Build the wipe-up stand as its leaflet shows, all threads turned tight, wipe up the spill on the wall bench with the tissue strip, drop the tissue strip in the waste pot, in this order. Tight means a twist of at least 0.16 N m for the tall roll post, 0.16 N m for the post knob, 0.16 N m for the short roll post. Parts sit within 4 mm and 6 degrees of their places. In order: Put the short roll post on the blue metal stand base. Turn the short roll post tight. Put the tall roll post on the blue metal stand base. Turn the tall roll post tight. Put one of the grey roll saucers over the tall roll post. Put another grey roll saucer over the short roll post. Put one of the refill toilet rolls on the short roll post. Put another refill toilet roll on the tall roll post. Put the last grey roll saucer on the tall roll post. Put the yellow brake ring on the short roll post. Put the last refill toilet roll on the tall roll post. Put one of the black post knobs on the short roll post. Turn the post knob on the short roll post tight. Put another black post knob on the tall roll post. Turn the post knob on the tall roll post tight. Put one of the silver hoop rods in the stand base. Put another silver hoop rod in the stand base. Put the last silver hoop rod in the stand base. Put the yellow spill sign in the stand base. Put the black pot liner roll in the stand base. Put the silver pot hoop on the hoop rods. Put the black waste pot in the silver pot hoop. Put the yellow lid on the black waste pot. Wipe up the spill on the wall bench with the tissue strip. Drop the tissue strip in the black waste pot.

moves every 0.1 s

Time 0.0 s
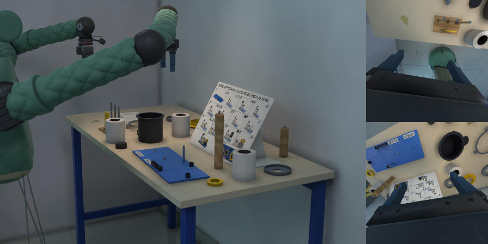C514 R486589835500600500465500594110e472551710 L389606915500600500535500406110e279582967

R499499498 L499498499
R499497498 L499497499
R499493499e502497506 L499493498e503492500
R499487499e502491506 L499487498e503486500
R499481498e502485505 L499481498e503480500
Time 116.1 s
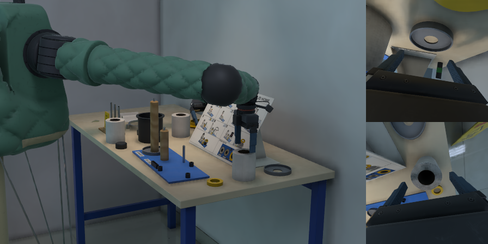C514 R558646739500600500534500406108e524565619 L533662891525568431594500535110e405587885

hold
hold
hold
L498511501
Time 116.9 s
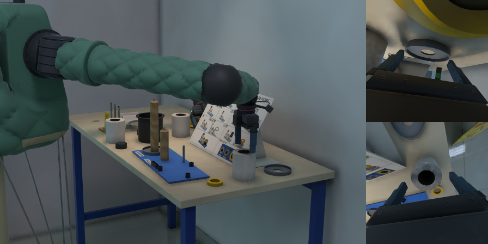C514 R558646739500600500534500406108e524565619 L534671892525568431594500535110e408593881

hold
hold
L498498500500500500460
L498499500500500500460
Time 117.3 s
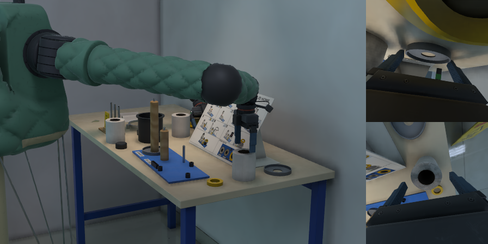C514 R558645739500600500534500406108e524565619 L533671892525568431594500535110e408593881

L498499499500500500460
L498498499500500499460
L498498499500500499490
L498498499500500500490
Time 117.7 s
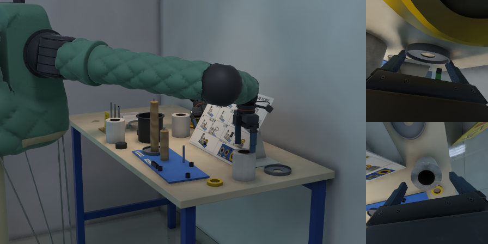C514 R558646739500600500534500406108e524565619 L534671892525568431594500534101e408594881

L498498499500500500490
hold
hold
hold
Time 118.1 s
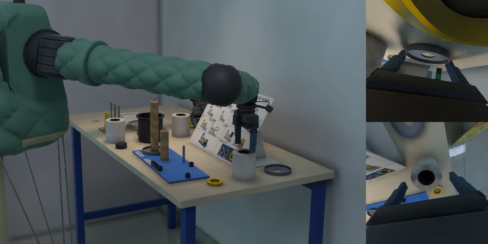C514 R558646739500600500534500406108e524565619 L534672892525568431594500534101e408594881

hold
hold
hold
hold
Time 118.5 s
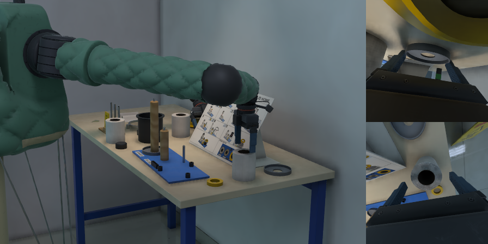C514 R558646739500600500534500406108e524565619 L534671892525568431594500534101e408594881

hold
L497486499501501500500
L497473499501502500500
L497459500502505501500e513480496
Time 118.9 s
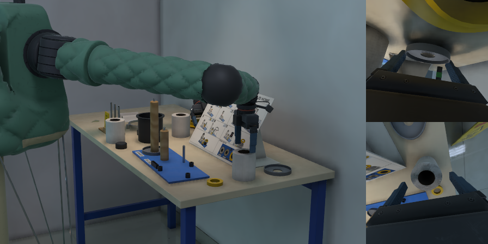C514 R558646739500600500534500406108e524565619 L533667892524569432594500533101e406591883

L496451499503509501500e519474494
L497443499504514501500e525471487
L495442500504517501500e530473482
L495441500504520501500e535473476
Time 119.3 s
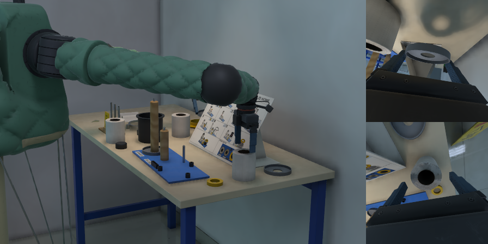C514 R558646739500600500534500406108e524565619 L533646891511572432599500516101e409577884

L494440500504522500500e539473473
L493441499503523500500e542475468
L492441499503525500500e545475462
L491440498503527500500e548476456
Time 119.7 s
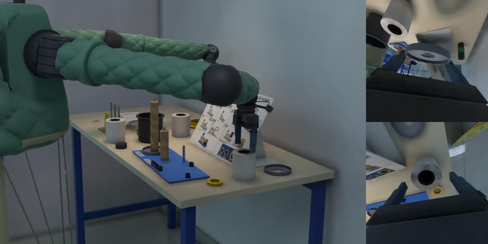C514 R558646739500600500534500406108e524565619 L531622892490576436599499484101e418563879

L491442493503528500500e546477455
L490450481502529500500e535478463
L488461469502531499500e525473474
L487478457501532499500e517474480
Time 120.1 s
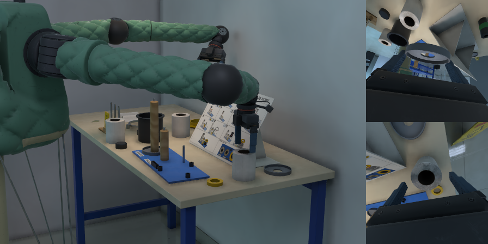C514 R558646739500600500534500406108e524565619 L528602885466578448584500445101e425549873

L486494451501532500500e515484482
L487506448500533500500e517495482
L488512449500533500500e518499481
L487515449500534500500e520492478
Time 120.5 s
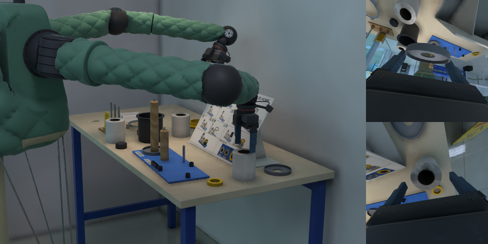C514 R558646739500600500534500406108e524565619 L524603865447579469551500414101e426540871

L485515450500536500500e519488477
L484513453500536500500e518490478
L483514452500537501500e518485474
L481514455500536502500e518485474
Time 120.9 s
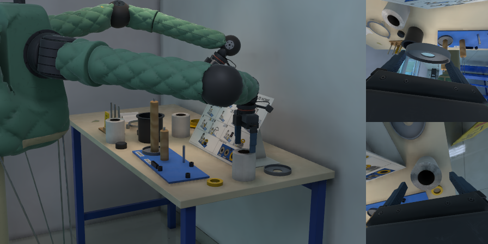C514 R558646739500600500534500406108e524565619 L518610845438579500501501400101e430531865

L480514457500537502500e516489477
L479514459500537502500e513494481
L478513461500536502500e512494482
L477513462501536502500e511494483
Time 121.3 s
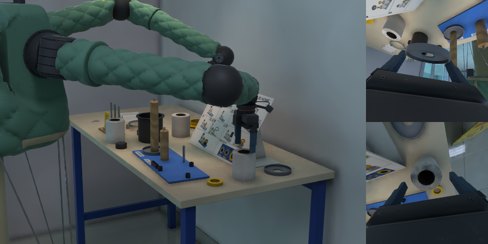C514 R558646739500600500534500406108e524565619 L510616827445577532450500413101e433524858

L476512464502536502500e511494483
L476512463502537502500e511493482
L476512465502536502500e510493483
L476511466502536502500e509493483
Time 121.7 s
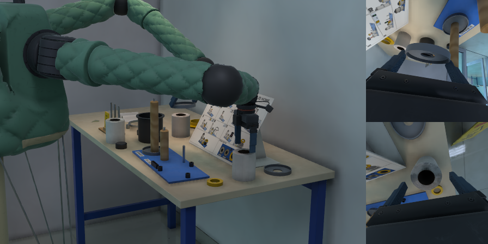C514 R558646739500600500534500406108e524565619 L501622812467574559413501450101e435518853

L475512466503536502500e509493483
L476512467503536501500e509493482
L477511466503536500500e509496484
L479511468502533500500e508505490
